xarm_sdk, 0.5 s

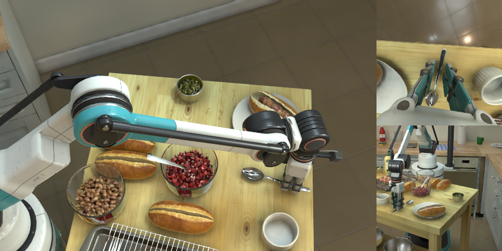R 775 -146 30, 0 0 -100, -61 -79 0, 26. Camera 322 -596 1252, 18 49 -85, 93 -37 -1
arm.set_servo_cartesian([775.4, -146.4, 30.3, 179.9, 0.0, -37.5])
arm.set_gripper_position(187)

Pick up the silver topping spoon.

arm.set_servo_cartesian([775.0, -146.1, 20.2, 179.9, 0.0, -37.5])
arm.set_gripper_position(116)
